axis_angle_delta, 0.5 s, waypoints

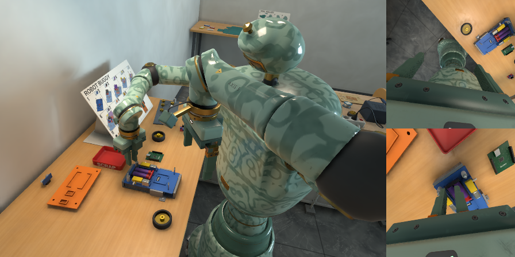R 449 -194 104, 1 0 -100, -83 -56 0, 18. L 334 103 350, 0 0 -100, 0 -100 0, 110. Base. Camera 530 480 728, -35 -74 -57, -92 37 9

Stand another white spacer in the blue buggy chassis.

right position: -5.8 -8.9 0.7; rotation: 0.01 0.00 -1.00 49.5; gripper: 2.4
left position: 0.0 0.0 0.0; rotation: 0.66 -0.75 -0.04 0.1
base: 0.0 0.0 0.0
